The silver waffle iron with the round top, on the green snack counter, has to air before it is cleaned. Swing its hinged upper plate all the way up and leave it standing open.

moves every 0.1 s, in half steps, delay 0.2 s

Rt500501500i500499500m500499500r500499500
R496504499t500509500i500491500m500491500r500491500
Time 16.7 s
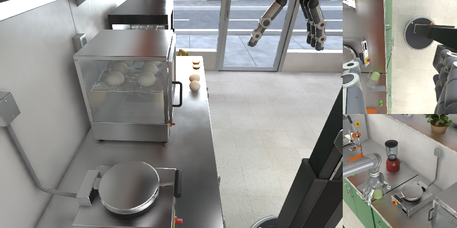C535 R583557425500600500600500494152t500408676i530590678m500590678r470590678e674509392

R489510494t500512500i500488500m500488500r500488500
R477522486t500511499i500489499m500489499r500489499
R463536479499500502500t500508499i500490499m500490499r500490499
R448550472501500504500t500507500i500489500m500489500r500489500
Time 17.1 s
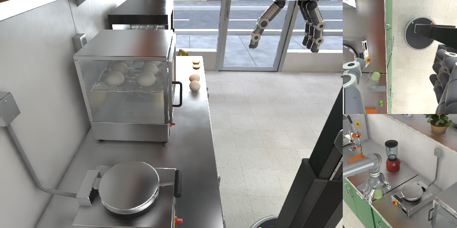C535 R581560424500600500600500494136t500419676i530578678m500578678r470578678e672509392

R436560465501500504500t500507500i500488500m500488500r500488500
R431568460500500506500t500507500i500488500m500488500r500488500
R429570459501500509500t500507499i500488500m500488500r500488500
R431570462501500509500t500508499i500488500m500488500r500488500
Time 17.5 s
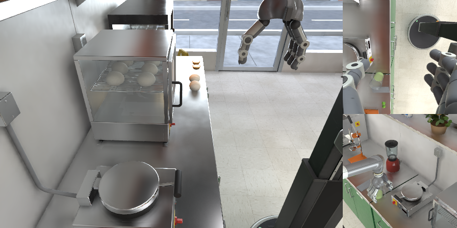C535 R567573416498600500600502494115t500427676i530565678m500565678r470565678e664509390

R431572462501500511500t500508499i500488500m500488500r500488500
R431574462501500511500t500509500i500488500m500488500r500488500
R433574462500498513500t500510500i500488500m500488500r500488500
R433574462500498513500t500511500i500488500m500488500r500488500
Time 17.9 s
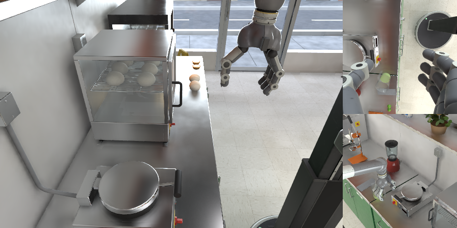C535 R552589408492600501599508494092t500435676i530551678m500551678r470551678e654511388

R434574465500500513500t500511500i500488500m500488500r500488500
R434576465502500513500t500511500i500495500m500495500r500495500
R434578465501500515500t500512500i500495500m500495500r500495500
R436578465499500515500t500512500
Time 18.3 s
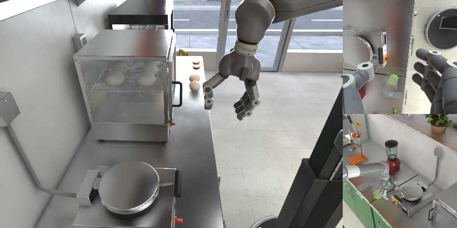C535 R537605400484599501599516494068t500447676i530538678m500538678r470538678e643514385

R439580469499500515500t500512500i500498500m500498500r500498500e453520490
R441582469501500515500t500503500i500497500m500497500r500497500e454522493
R442584472501500517500t500509498i500494499m500494499r500494499
R446586473501498517500t500502500i500499500m500499500r500499500
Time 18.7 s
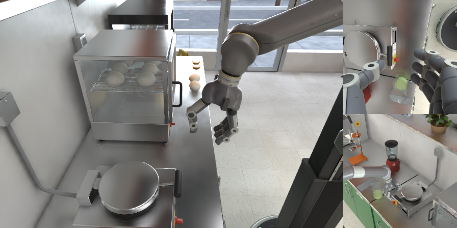C535 R524623393475597502597525494053t500459676i530535678m500535678r470535678e632519382

R449590476501498517500t500509498i500497499m500497499r500497499e449532470
R458584481501500515500t500501501i500503501m500503501r500503501e452532460
R470574488502500513500i500503500m500503500r500503500e462530464
R480554495501500511500t500498501e473524474
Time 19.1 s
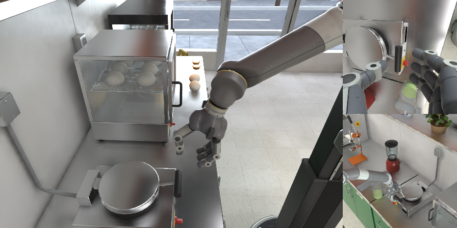C535 R512642388465594502593535495045t500464675i530532678m500532678r470532678e620526376

R489534501501500509500e484514486
R496518501e493506496
R500506500e498502499
hold
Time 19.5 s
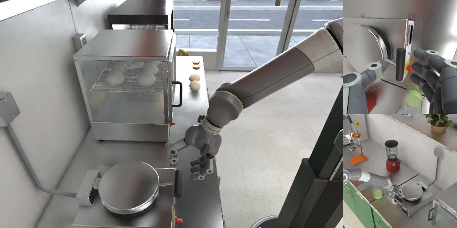C535 R509651387460591503591540495049t500463676i530535678m500535678r470535678e616530372

hold
R500500500t500501500
R497506497t500505500i500496500m500496500r500496500
R493516496
R488530492t500505500i500496500m500496500r500496500
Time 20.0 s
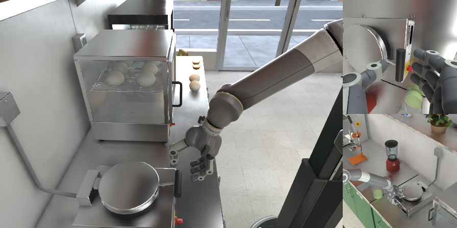C535 R509651387459591503591541495049t500463676i530535678m500535678r470535678e616530372

R484544490t500504500i500496500m500496500r500496500e470526488
R482548492t500503500i500496500m500496500r500496500e467532485
R481548494t500503499i500499500m500499500r500499500e467532491
R486534497t500503500i500498500m500498500r500498500e475524498
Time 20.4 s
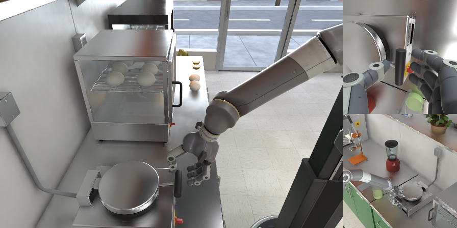C535 R506659386460591503591540495039t500468676i530530678m500530678r470530678e610535369

R491520501t500510500i500490500m500490500r500490500e487514502
R496508501t500511500i500489500m500489500r500489500e495506502
R500502500t500511500i500489500m500489500r500489500e497502501
Rt500502500i500499500m500499500r500499500e500498500
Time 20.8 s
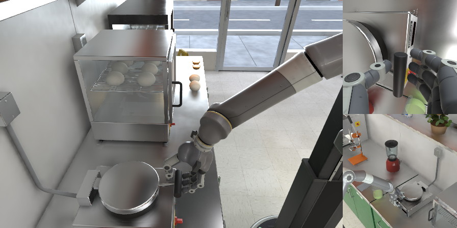C535 R503665385460591503591541495027t500474676i530525678m500525678r470525678e606539369

Rt500506498i500499499m500499499r500499499
R502498501t500510495i500496498m500497498r500497498
R500492500t500512495m500495498r500495498
R500480500t500512495i500494498m500494498r500494498
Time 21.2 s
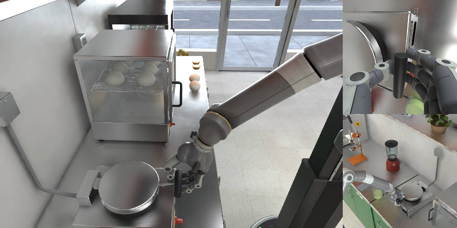C535 R503665385459591503591541495017t500479676i530519678m500519677r470519677e606539369

R500460500499500502500t500511496
R496438501500500506500
R489416501501500511500
R485394501502500513500i500492498
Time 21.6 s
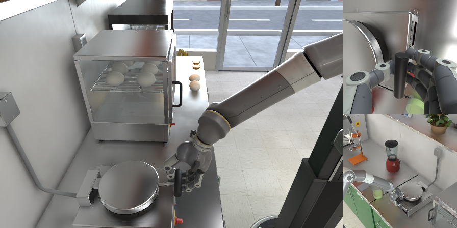C535 R503662385459591502591541495015t500481675i530520677m500520677r470519677e609537369

R476388502502500520500
R468388502500500525500
R459392503500500530500t500510496m500490497r500490497
R453396503504498533500
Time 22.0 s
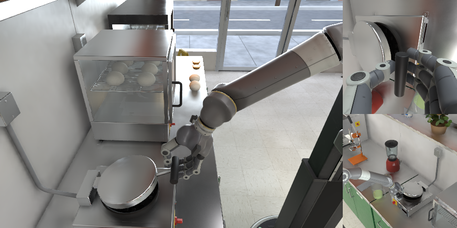C535 R499642385449586503586551495019t500481675i530522679m500522678r470522678e618529369

R447400501502500537500t500508497
R442404501502500539500r500489497
R438412502504500539500t500508497i500490497m500490497r500490497
R434422503504500539500
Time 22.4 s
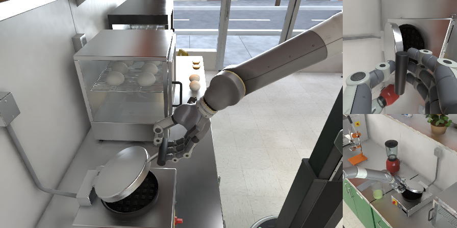C535 R489621386431572504572569496020t500480676i530523679m500523678r470523678e624524372

R427428503502500539500t500508497
R423434503502500539500
R415440503502500537500
R404446503501500534500t500509497
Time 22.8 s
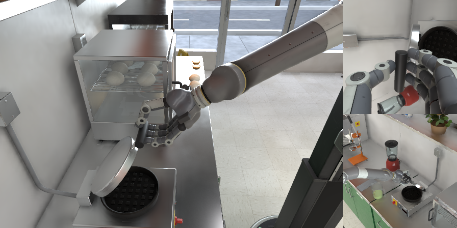C535 R476605387415552505552586497020t500479676i530523679m500523678r470523678e621524383

R395456504500498530500t500510496i500489496m500490497r500490497
R393464504502498524500
R391474505501500517500t500507497i500492497m500493498r500493498
R389482504501500511500t500502499i500495498m500496499r500496499
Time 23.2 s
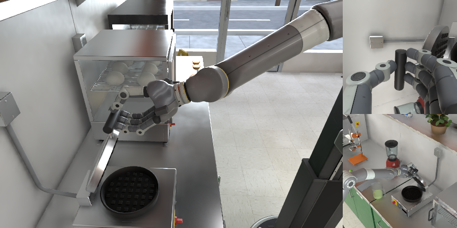C535 R456595388406532505532595498015t500482675i530520678m500520677r470520677e609533391

R394490506500500506500t500499501i500497500m500498500r500498500
R403498507i500498500
R416504505
R429506503t500501499i500500501m500500501r500500501
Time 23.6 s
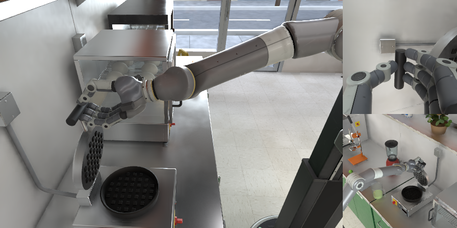C535 R434591389404527505527596498012t500482675i530518677m500518677r470518677e594550385

R447512501t500501499
R465512498501500503500
R482504498i500499500e483538488
Rr500499500
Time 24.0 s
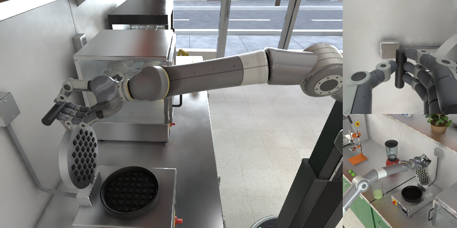C535 R422592390404527505527596498013t500483674i530519678m500519677r470518677e586565379

hold
hold
R492506499i500498500m500498500r500498500
R500504500i500499500m500499500r500499500
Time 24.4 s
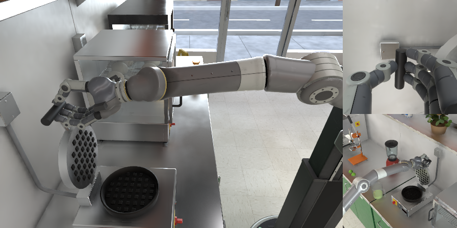C535 R422592390404527505527596498014t500483674i530521678m500520678r470520678e586567378

R517498499t500499500i500501500m500501500r500501500
R536494500t500497500i500503500m500503500r500503500
R560488497t500492500i500507500m500507500r500507500
R576482494t500483501i500514500m500514500r500515500
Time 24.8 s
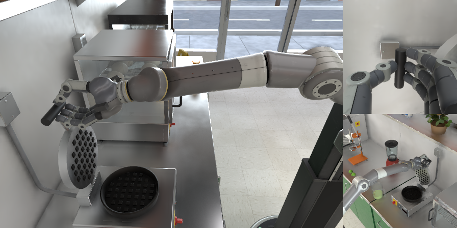C535 R424591390404526505526597499015t500482674i530521678m500520678r470520678e590558382

R587476492t500476501i500520500m500520500r500521500
R592478491t500477501i500519500m500519500r500519500
R589478492e569428519
R580482496
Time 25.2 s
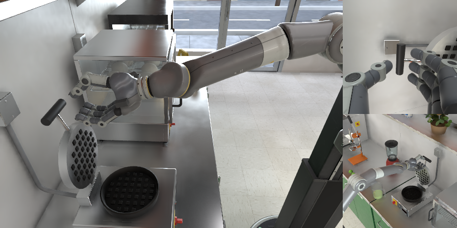C535 R441586389403525505525597499048t500465675i530537678m500536678r470537678e604539393

R565488497
R549492500t500498500
R531496502
R519498500
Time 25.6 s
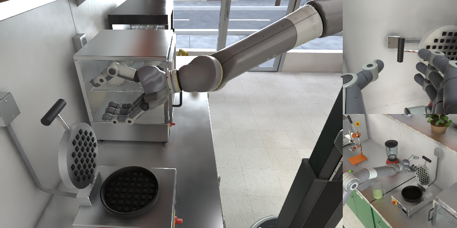C535 R457582387403525505525597499068t500454676i530545678m500545678r470545678e616528395

R508500501
hold
hold
hold
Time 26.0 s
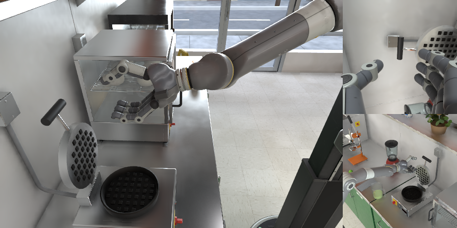C535 R461581387404526505526597499069t500453676i530545678m500545678r470545678e618527395

hold
R502500501
hold
hold
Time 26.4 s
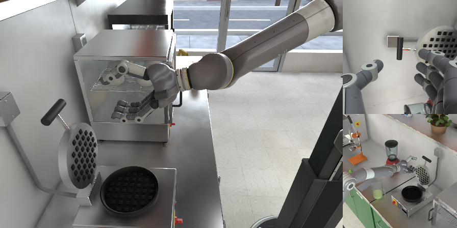C535 R461582387404526505526597499069t500453676i530545678m500545678r470545678e618527395

hold
hold
hold
hold
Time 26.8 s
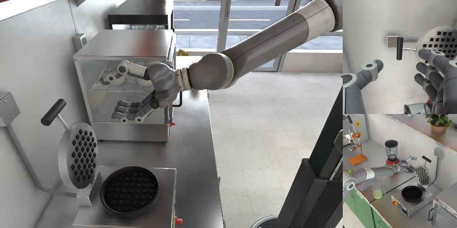C535 R461582387404526505526597499069t500453676i530545678m500545678r470545678e618527395

done
